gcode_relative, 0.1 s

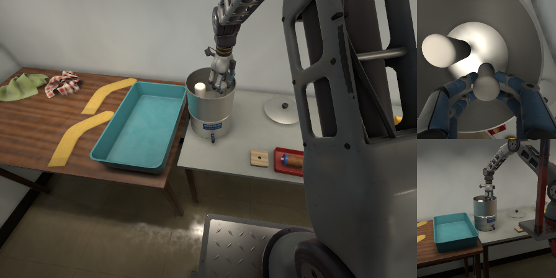R 842 227 249, 1 0 -100, 84 -55 1, 27, tips 19 -21 145, 18 22 146, -18 22 145, -18 -22 146. Base. Camera 228 200 729, 57 8 -82, 13 -99 0

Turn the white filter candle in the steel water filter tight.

G91 G1 X0.0 Y0.0 Z0.0 A0.4 B0.1 C-11.7 S11.5
